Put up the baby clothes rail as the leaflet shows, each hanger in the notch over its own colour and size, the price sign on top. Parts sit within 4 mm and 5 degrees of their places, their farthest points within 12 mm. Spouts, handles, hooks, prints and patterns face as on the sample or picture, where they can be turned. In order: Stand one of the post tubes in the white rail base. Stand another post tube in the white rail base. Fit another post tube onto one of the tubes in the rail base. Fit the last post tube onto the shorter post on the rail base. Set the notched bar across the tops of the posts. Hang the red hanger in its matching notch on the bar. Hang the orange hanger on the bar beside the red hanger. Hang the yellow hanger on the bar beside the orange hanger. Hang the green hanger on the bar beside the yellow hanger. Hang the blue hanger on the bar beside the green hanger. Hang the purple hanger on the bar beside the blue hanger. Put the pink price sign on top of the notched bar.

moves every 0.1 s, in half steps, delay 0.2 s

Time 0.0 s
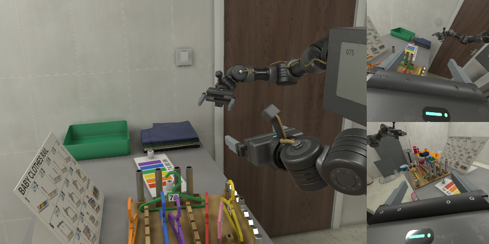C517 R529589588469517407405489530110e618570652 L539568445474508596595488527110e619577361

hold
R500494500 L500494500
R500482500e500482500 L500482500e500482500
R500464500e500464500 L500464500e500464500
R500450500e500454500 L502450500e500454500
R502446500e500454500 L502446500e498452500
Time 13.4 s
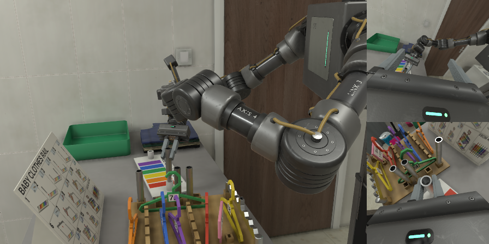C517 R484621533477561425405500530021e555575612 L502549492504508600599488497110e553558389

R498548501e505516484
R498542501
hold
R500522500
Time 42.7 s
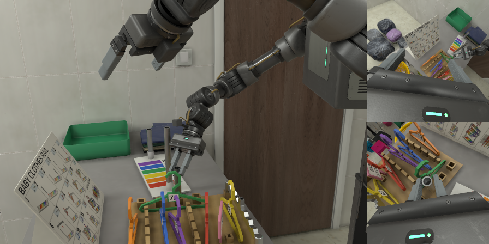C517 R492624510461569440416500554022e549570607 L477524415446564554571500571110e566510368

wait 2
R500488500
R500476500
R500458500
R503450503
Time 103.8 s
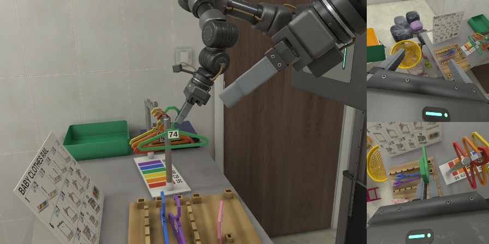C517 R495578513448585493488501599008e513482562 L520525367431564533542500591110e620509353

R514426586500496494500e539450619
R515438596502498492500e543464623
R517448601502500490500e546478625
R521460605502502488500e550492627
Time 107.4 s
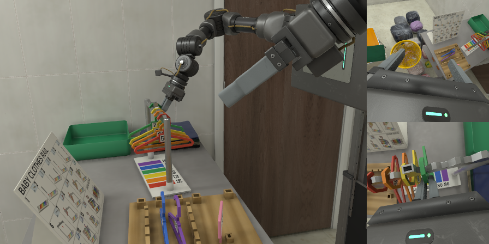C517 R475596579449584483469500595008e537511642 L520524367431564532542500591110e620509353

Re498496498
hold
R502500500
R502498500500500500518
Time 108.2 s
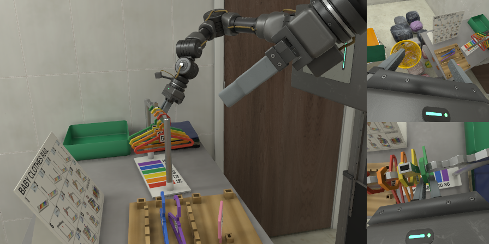C517 R475597579449584483469500595019e537511641 L520524367431564532542500591110e620509353

hold
hold
hold
R506492502
R510480504
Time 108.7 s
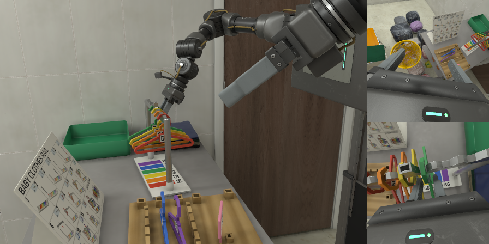C517 R475597579449584483469500595026e537511641 L520524367431564532542500591110e620510353

R516460506
R520446507500500500540
R520436505500500500540
R514438502500500500540
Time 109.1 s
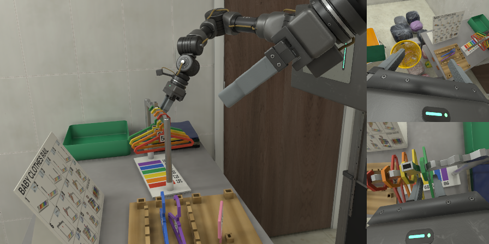C517 R477593580449584483469500595026e539509643 L520525367431564532542500591110e620510353

R508448492502502498530e496468492
R505462476502506494500e477458473
R503470448502508492500
R502472426502508492500
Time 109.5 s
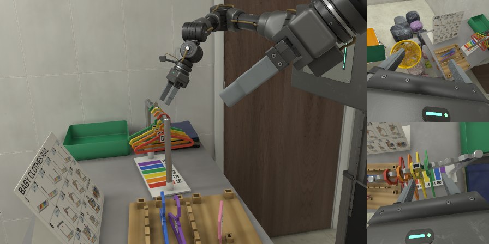C517 R480580580449584484469500595073e542505645 L520524367431564532542500591110e620509353

R499476406502506492500
R497482396502506492500
R495492392502506494500
R493500392502506494500e439468378
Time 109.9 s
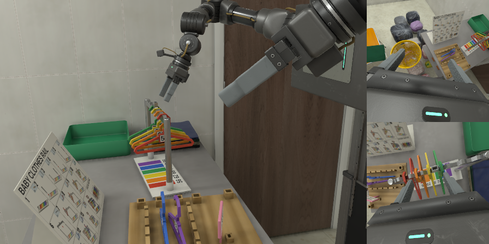C517 R481574566453587487474500597074e530495631 L520524367431564532542500591110e620509353

R491512394e447482376
R491520394500502496500e455496381
R491530396e463510391
R493536398500500498500
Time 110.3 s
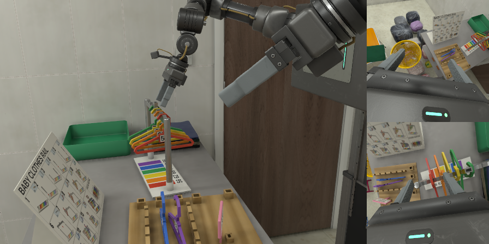C517 R479574544456589490478499598074e517488606 L520524367431564532542500591110e620509353

R497542402
R501546404
R507550404
R511554404
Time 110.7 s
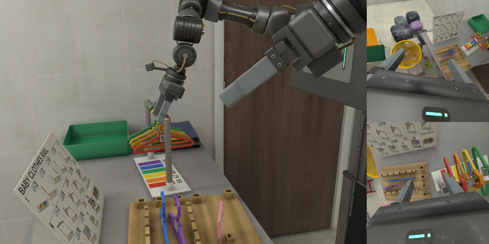C517 R478582522457590491478499598074e510492583 L520525367431564532542500591110e620509353

R513554408500502500500
R515556408e505544400
R519556408500504500500e513540400
R521556411498504498500
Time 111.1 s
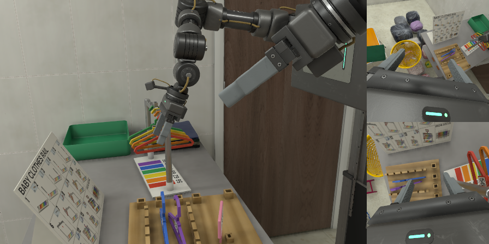C517 R479593502458590492479499598074e508501562 L520524367431564532542500591110e620509353

R520556413500504498500
R520556417500504498500
R518548426
R516538440500502500500
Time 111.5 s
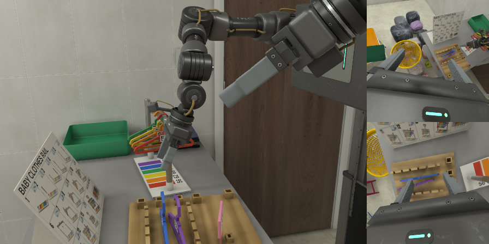C517 R483605483459591493482500598074e512511541 L520525367431564532542500591110e620509353

R511526460500502500500
R509516476
R502506490498502500500
hold
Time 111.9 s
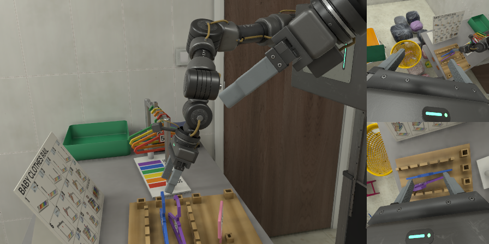C517 R487614470459591494484499599074e518520526 L520525367431564532542500591110e620509353

hold
hold
R496508500
R490518498
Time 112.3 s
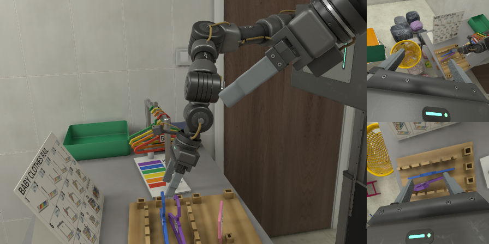C517 R487614469459591494485500599074e518521526 L520524367431564532542500591110e620509353

R484534498
R480542497500498498500
R482538497
R488524498
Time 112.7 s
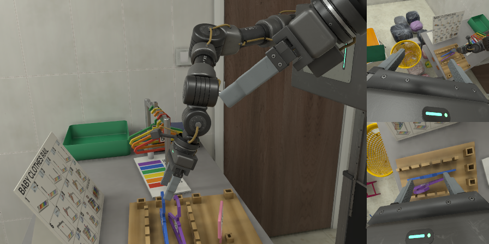C517 R485620468460591494485500599074e519526525 L520524367431564532542500591110e620509353

R496512500
hold
hold
R500500502500500500473
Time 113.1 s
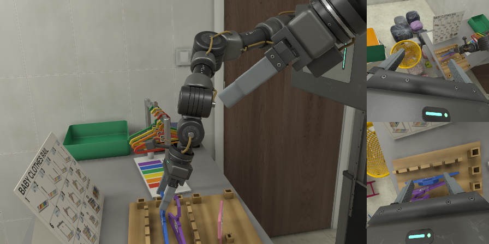C517 R482624468460592494484500599074e520529524 L520525367431564532542500591110e620509353

hold
hold
R500500500
hold
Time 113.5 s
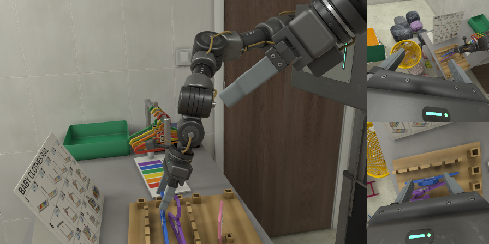C517 R482624468460592494484500599067e520529524 L520525367431564532542500591110e620509353

hold
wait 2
R500488500
R500474500
R500450500500498502500
